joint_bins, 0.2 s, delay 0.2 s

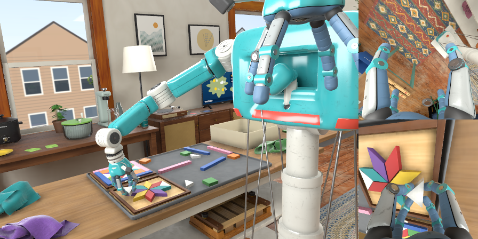R joints 41 50 -58 61 77 -81 63, 403 -435 53, -23 1 -97, 65 -75 -17, 26, tips 0 -20 123, 20 0 123, 0 20 122, -22 0 123. L joints 86 55 -62 75 -85 105 -52, 498 292 448, 1 1 -100, -1 -100 -1, 126, tips 0 73 123, 73 0 123, 0 -73 123, -73 0 123. Torso joints 589. Base. Camera 804 466 479, -58 -79 -18, -80 60 -7

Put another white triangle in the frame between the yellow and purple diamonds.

128 128 128 128 128 128 128 22 128 128 128 128 128 128 128 128 128 128 128 128 128 128 128 128 128 128 128 255 128 128 128 128 128 128 128 128 128 128 128 128 128 128 128 128
